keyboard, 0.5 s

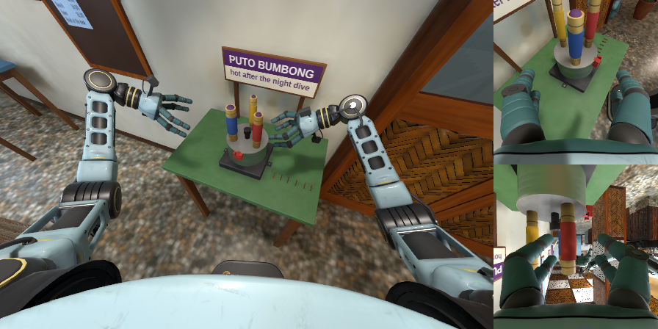R 100 395 409, -85 51 14, -17 -1 -99, 61, tips 19 -39 131, 19 38 131, -19 38 131, -19 -39 131. L -207 366 453, 83 55 12, 14 1 -99, 112, tips 18 66 131, 19 -66 131, -19 -66 131, -19 66 131. Camera 628, 0 82 57, 100 0 0

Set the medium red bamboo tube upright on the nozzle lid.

R> d30 r15 s39 z3 L> a24 r7 s4
